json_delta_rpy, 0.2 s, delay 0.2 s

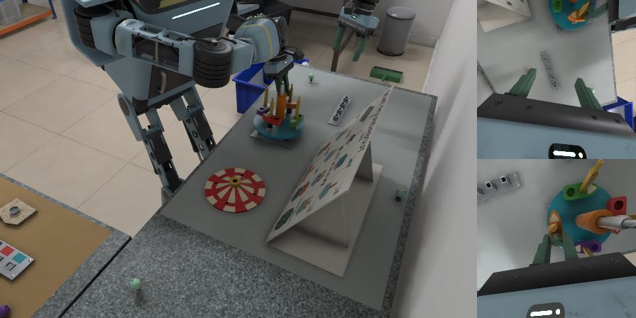R 352 182 906, 29 3 -96, 24 -97 4, 23. L 448 350 1032, -5 -24 -97, -98 20 0, 77. Base. Camera 993 -654 1549, -53 52 -66, 70 72 0

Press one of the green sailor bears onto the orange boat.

{"right": {"position": {"x": -0.4, "y": -0.5, "z": -1.0}, "grip": 0.00}}
